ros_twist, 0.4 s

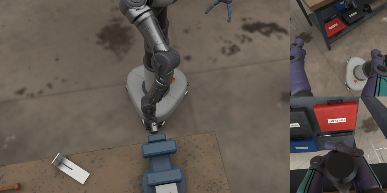R 265 -414 801, 25 -23 -94, 71 71 2, 0, tips 0 11 87, 8 -11 90, -8 -11 90. L 257 69 1097, 12 -81 -57, -99 -9 -8, 83, tips 0 50 96, 8 -49 97, -8 -49 97. Camera 532 -773 2137, -27 32 -91, 81 59 -3

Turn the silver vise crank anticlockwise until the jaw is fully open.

right_twist: {linear: {x: -0.135, y: -0.135, z: 0.168}, angular: {x: 0.00, y: 0.00, z: 0.00}}
right_gripper: {position: 0.000}
right_thumb: {thumb_x: 0.000, thumb_y: -0.029, thumb_z: 0.021}
right_index: {index_x: 0.000, index_y: 0.023, index_z: 0.014}
right_middle: {middle_x: 0.000, middle_y: 0.024, middle_z: 0.015}
left_twist: {linear: {x: 0.000, y: 0.000, z: 0.000}, angular: {x: 0.00, y: 0.00, z: 0.00}}
left_gripper: {position: 0.083}
left_thumb: {thumb_x: 0.000, thumb_y: 0.000, thumb_z: 0.000}
left_index: {index_x: 0.000, index_y: 0.000, index_z: 0.000}
left_middle: {middle_x: 0.000, middle_y: 0.000, middle_z: 0.000}
